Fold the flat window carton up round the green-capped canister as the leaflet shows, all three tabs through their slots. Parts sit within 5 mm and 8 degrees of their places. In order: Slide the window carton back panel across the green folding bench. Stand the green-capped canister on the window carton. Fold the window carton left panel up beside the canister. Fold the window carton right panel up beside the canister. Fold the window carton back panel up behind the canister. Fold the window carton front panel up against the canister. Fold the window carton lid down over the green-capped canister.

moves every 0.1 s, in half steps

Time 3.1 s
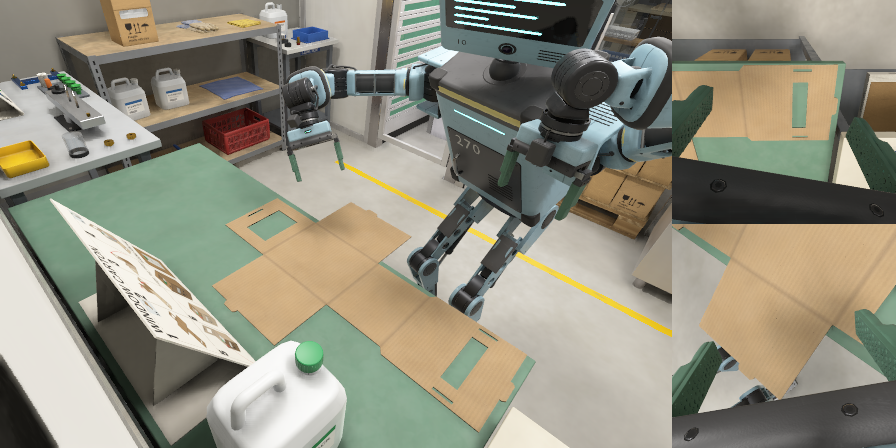C538 R496634473530581449406533498110e502607576 L592596398500600499555499416110e669545394

R530514410524530496500e488454411
R527512420524530500500e495450417
R522510428522530506500e501446420
R515508437519532510500e506444426
R511506445517532512500e512442433
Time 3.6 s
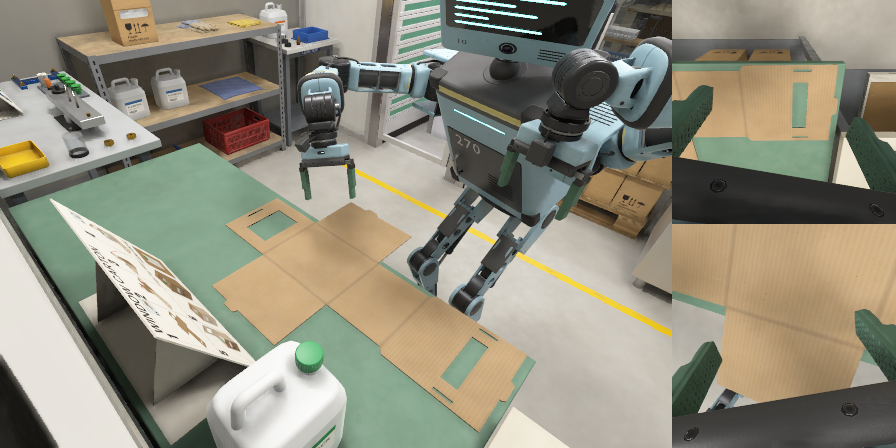C538 R502637453514591461409528531110e501593553 L592596398500600499555499416110e669545394

R506502452515530513500e516446435
R500500458511528517500e517450443
R495496465509526517500e522448450
R490494471507524517500e522454456
R490494477505522516500e521462462
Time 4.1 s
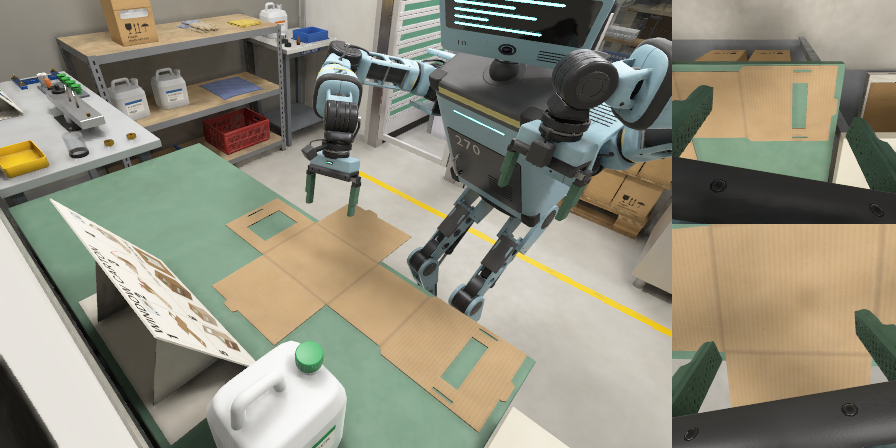C538 R502637443492595469417511555110e506579538 L592595398500600499555499416110e669546394

R488488477501520516500e523458466
R489496485503518514500e520470472
R489486485501514512500e518474475
R489492489499512510500e516478481
R491494493499510508500
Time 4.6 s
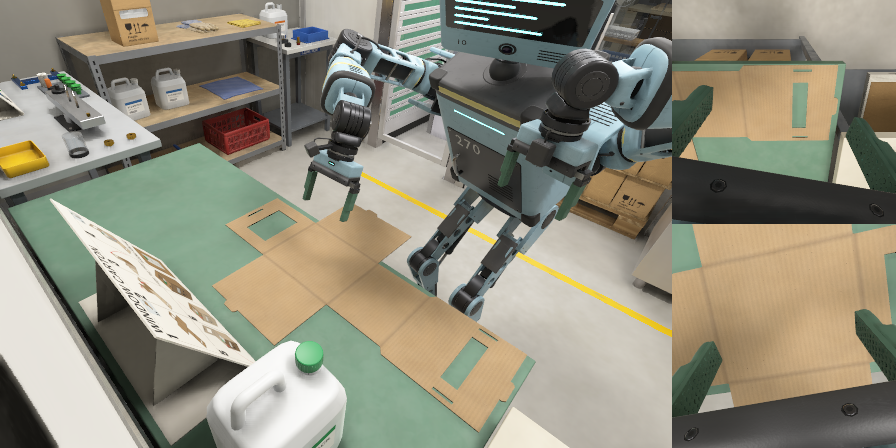C538 R499635439477593472426501567110e511571530 L592596398500600499555499416110e669545394

R494494496499506506500
R498498498
hold
hold
R502524498
R506550497
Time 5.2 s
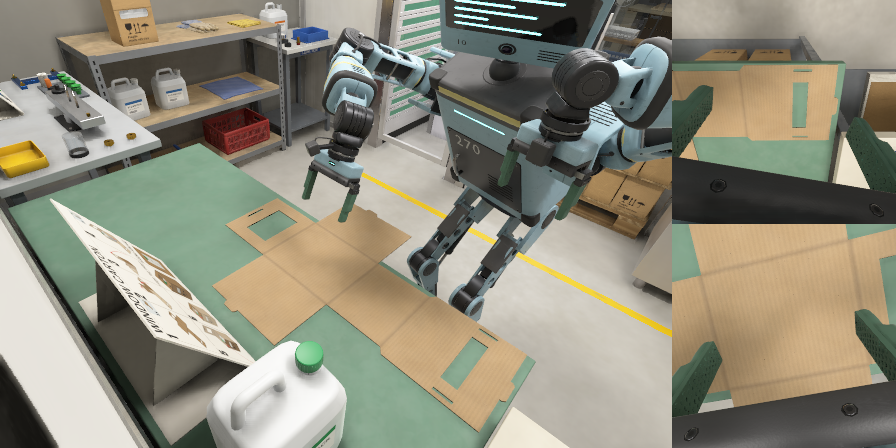C538 R498636438474593473427500568110e512570529 L592596398500600499555499416110e669545394

R509578493
R509592491498500500500e498538480
R511600493
R511596493
R506582495
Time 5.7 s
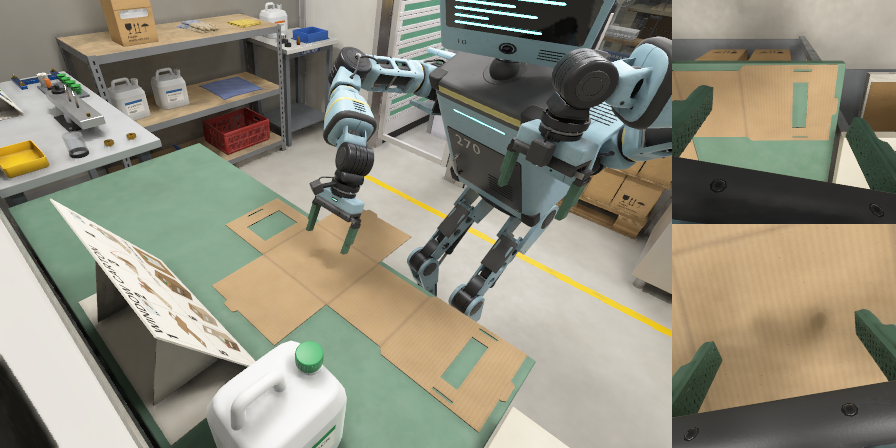C538 R501660436475593472427501569110e511582523 L592596398500600499555499416110e669545394

R502564498
R502550500
R502540500
R500520500
hold
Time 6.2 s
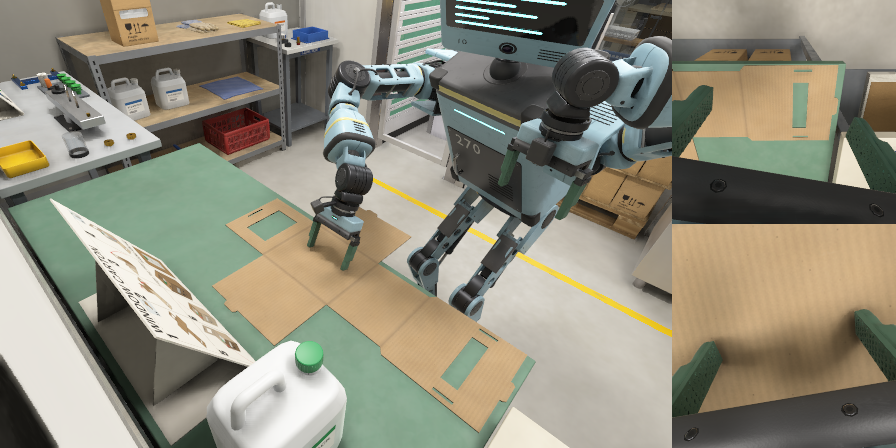C538 R501671436475592471427502569110e511589521 L592595398500600499555499416110e669545394

R500514502
hold
R498514504
R489514515502502500500
R477514532502504500500
R466514549504508500500e485492531
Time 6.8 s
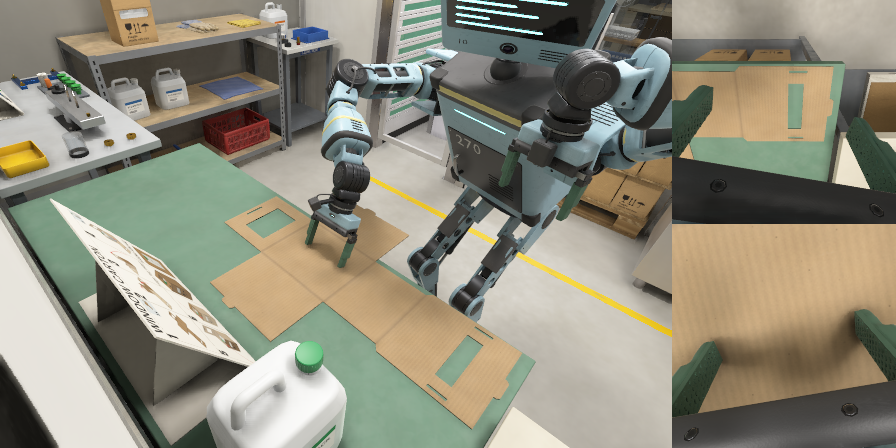C538 R499671439474592471429502570110e510588524 L592596398500600499555499416110e669545394

R459514559504510498500e483492539
R455514562504510498500e480498544
R452514564502510500500e480500548
R452514566502512500500e482498551
R452514566504512498500e486496547
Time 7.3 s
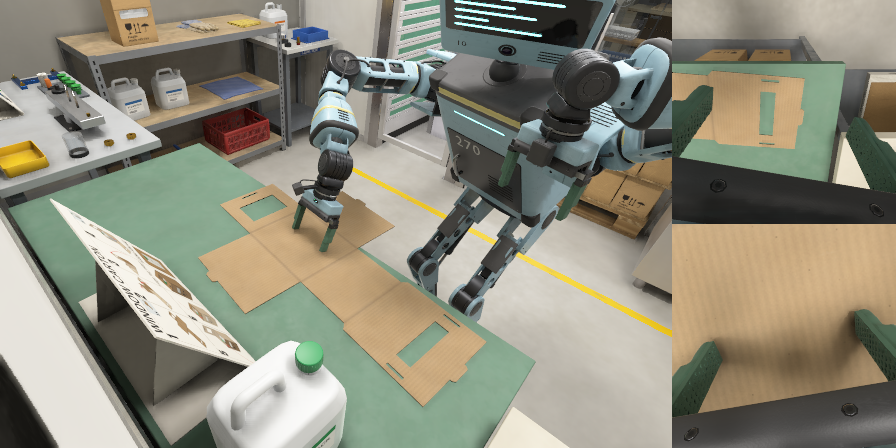C538 R487671454472592473435502576110e505586536 L592596398500600499555499416110e669546394

R452514566504512498500
R452514566502512500500
R456514566502512500500
R456514565502510498500e487520557
R457514561504510498500e489522553
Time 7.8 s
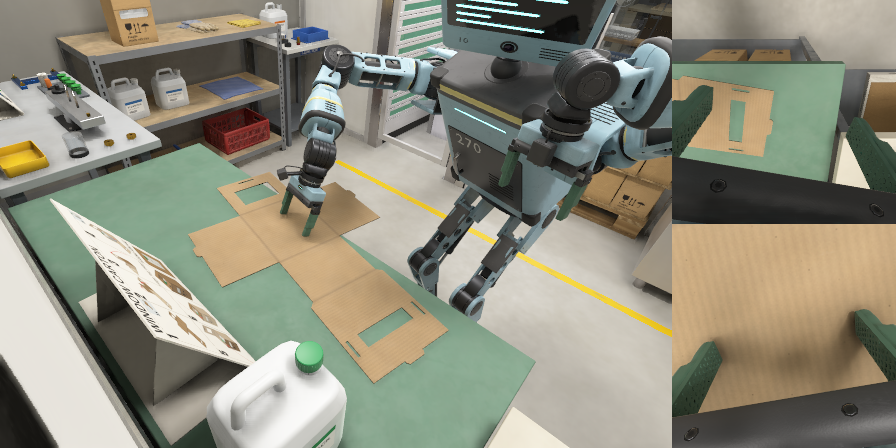C538 R476671470470592476442502581110e502586550 L592596398500600499555499416110e669545394

R461514555502510498500
R470514546502508498500
R477510534502506498493
R486494521
R493472511502504500485
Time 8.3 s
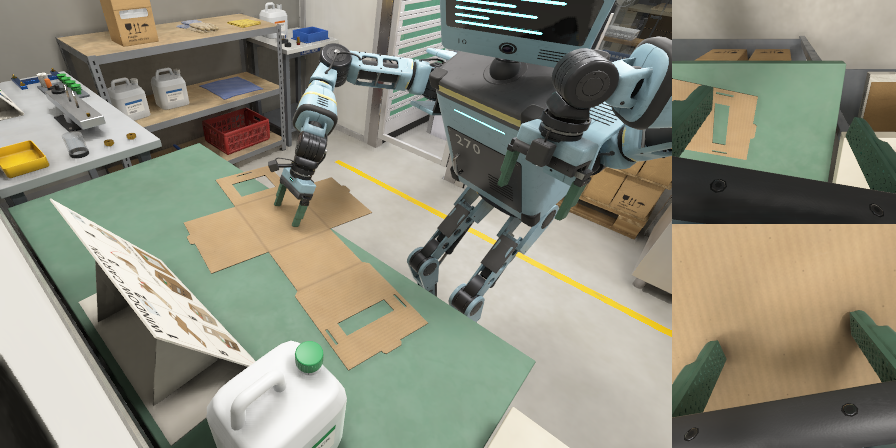C538 R470670478469593479446501584096e501587558 L591596398500600499555499416110e669545394

R498438502
R500418500500500500487
R500414500e509454515
R498418500502500500494
R498436500
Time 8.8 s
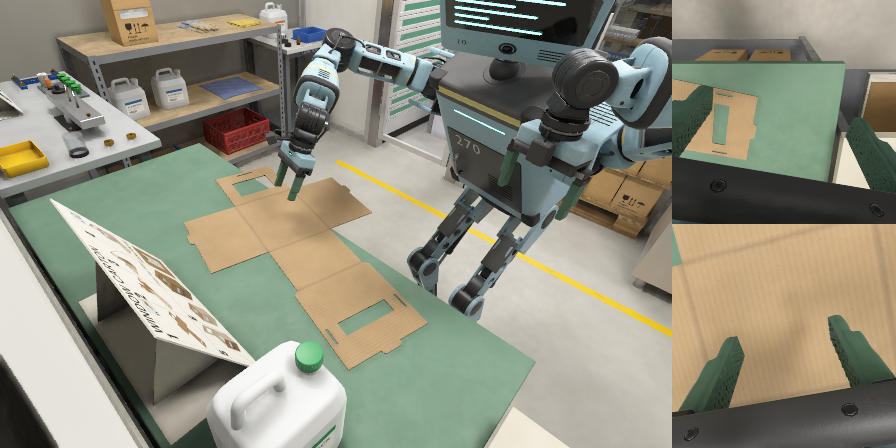C538 R470649478469593479446501584071e503577562 L592596398500600499555499416110e669545394

R500454500
R500476500
hold
hold
B500500499
B503502493
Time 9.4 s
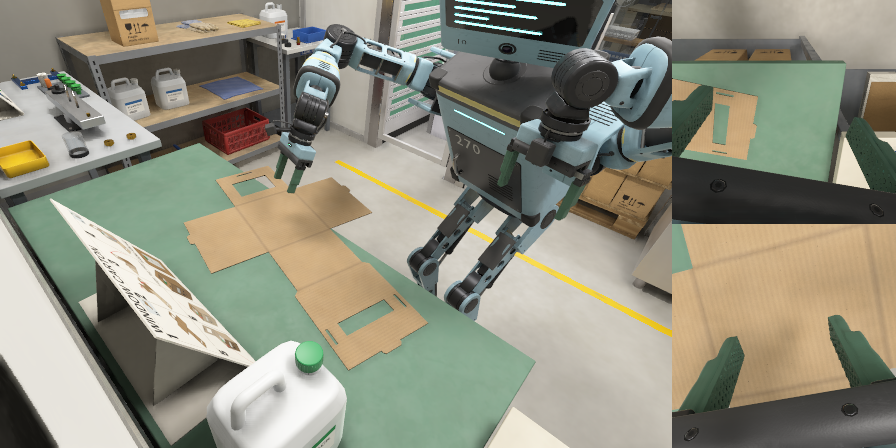C538 R470645479469593479446501584071e503575562 L591596398500600499555499416110e669545394

B508505482
B513508468
B518511456
B523514445
B527516437
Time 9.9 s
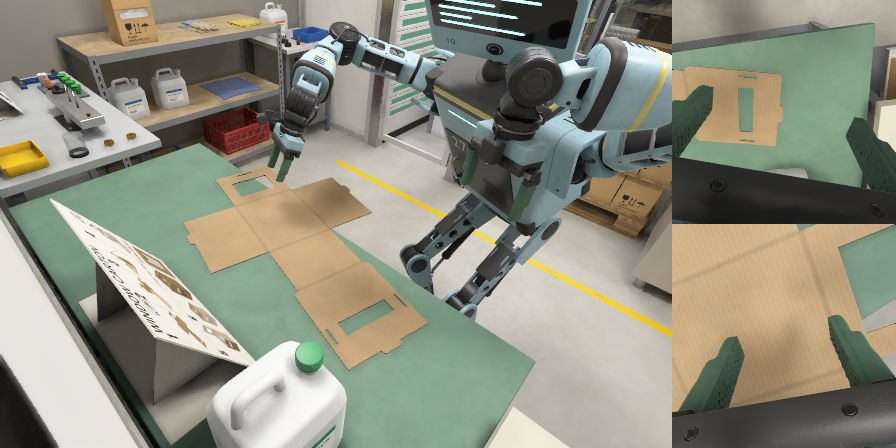C538 R460645495466593484460501592071e506575571 L568596397500600499541499409110e648545382

B529517431
B531518426
B531518425
B530517428
B530517430
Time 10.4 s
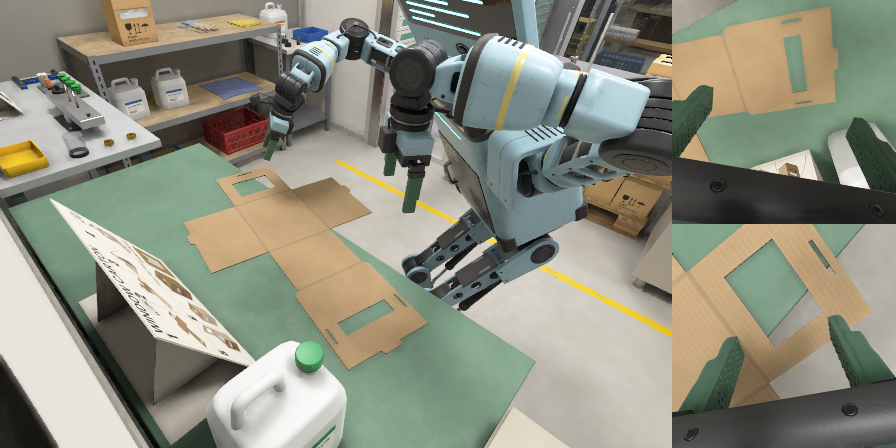C538 R450645526463593494487501599071e515575587 L527596402500600499515499401110e601545367

B527516435
B523514444
B518511455
B513508467
B508505480
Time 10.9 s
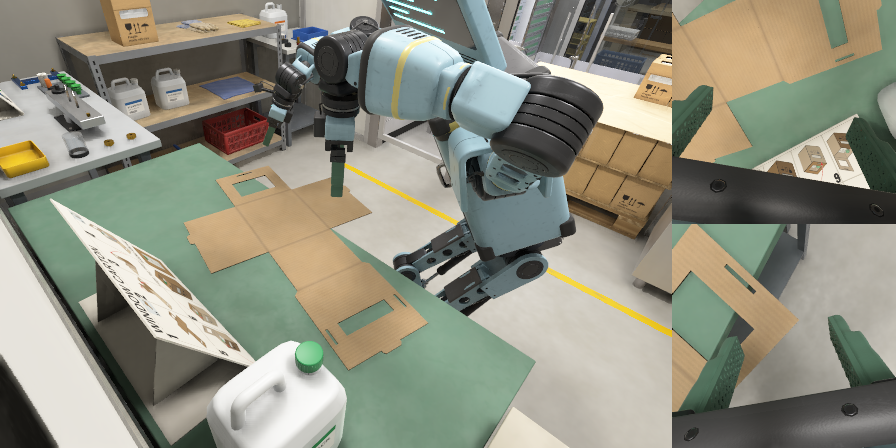C538 R449645547463593501504501600071e524575597 L502596412500600499497499400110e565545364

B503502492
hold
hold
hold
hold
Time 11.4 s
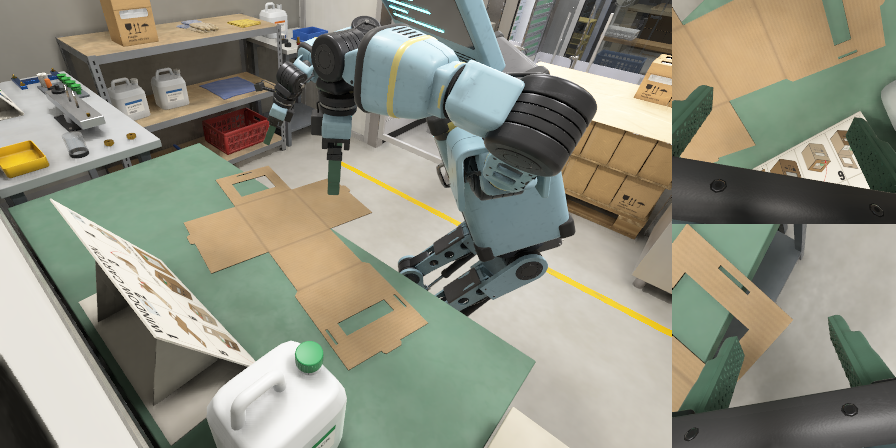C538 R449645548462593501505501600071e525575597 L502596412500600499496499400110e563545364

L498502496500500500497
L498502476500494500500
L496504451500488500494
L492506425500480500500
L490508405500474500494
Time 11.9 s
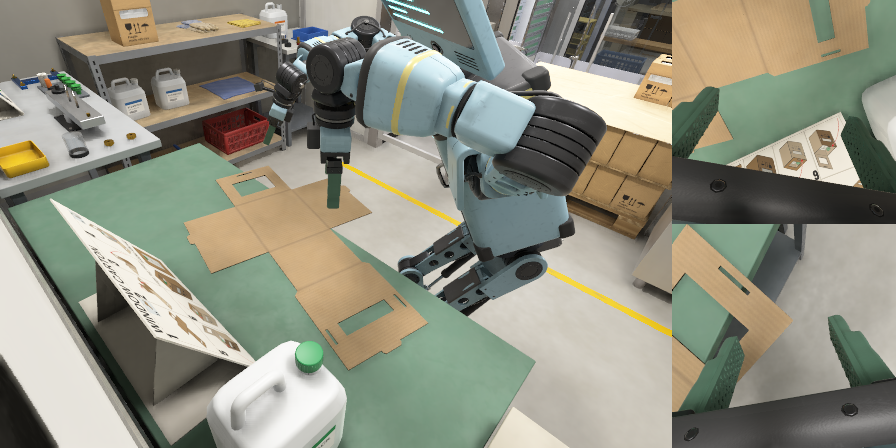C538 R449645548463593501505501600071e525575597 L501597400500600499508499400096e565549360

L489508397500474500500
L487508395500474500494
L487508393500472500500
L485510392500472500495
L481510392500472500500
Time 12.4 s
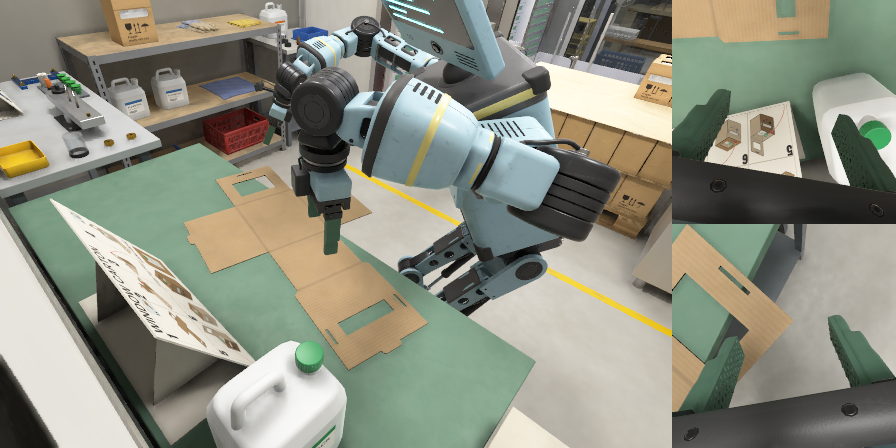C538 R449645548462593501505501600071e525575597 L497599371500600500533500406084e570560352

L479510394500472500496
L475510395498474500500
L471510395498474500495
L467510395498474500500
L465510397500474500497
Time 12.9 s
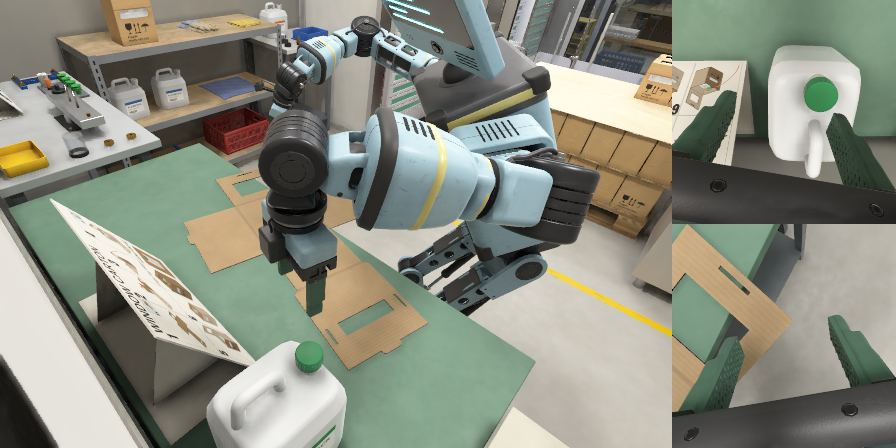C538 R449645548462593501505501600071e525575597 L490602342500600501555500417072e566562352

L464508401500474500500
L468508407498476500500
L474506426498480500500
L479504446498486502500
L486502473
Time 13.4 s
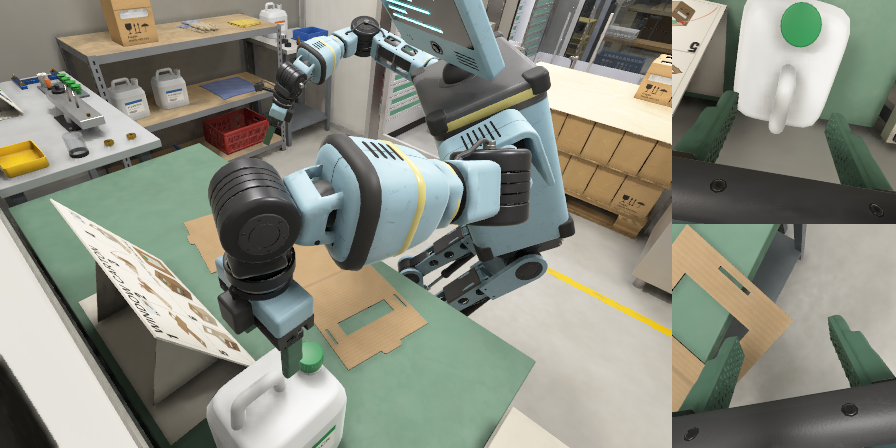C538 R449645548463593501505501600071e525575597 L483603322500600501569500428072e551563358

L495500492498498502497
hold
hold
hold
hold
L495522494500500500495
